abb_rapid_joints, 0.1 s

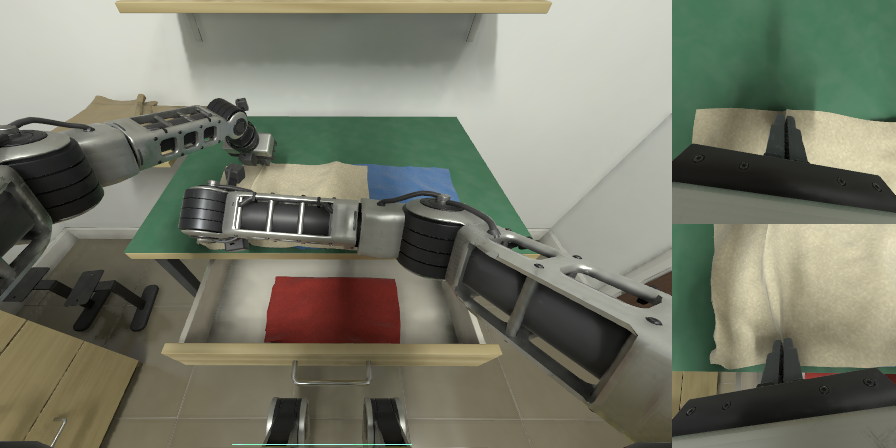R joints 63 -16 -86 71 30 -84 77, 446 187 831, 52 9 -85, 18 -98 0, 2. L joints 79 23 -95 48 75 -46 25, 696 200 830, 53 -7 -85, -14 -99 0, 2. Torso joints 380. Base. Head 0 50. Camera 117 0 1248, 64 0 -77, 0 -100 0
T_ROB_R: MoveAbsJ [62.9,-16.4,-86.1,71.0,30.5,-84.3,76.6], vmax, fine, tool0;
T_ROB_R: g_MoveTo 2.4;
T_ROB_L: MoveAbsJ [78.7,22.8,-94.9,48.1,74.8,-46.2,24.9], vmax, fine, tool0;
T_ROB_L: g_MoveTo 2.3;
Set_torso [379.9];
Set_base [0.0,0.0,0.0];
Set_head [0.1,50.0];

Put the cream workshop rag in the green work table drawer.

T_ROB_R: MoveAbsJ [62.9,-16.5,-86.0,71.0,30.6,-84.5,76.5], vmax, fine, tool0;
T_ROB_R: g_MoveTo 0.0;
T_ROB_L: MoveAbsJ [78.9,22.9,-95.1,48.3,74.9,-46.2,25.0], vmax, fine, tool0;
T_ROB_L: g_MoveTo 0.0;
Set_torso [405.1];
Set_base [-0.3,0.0,0.0];
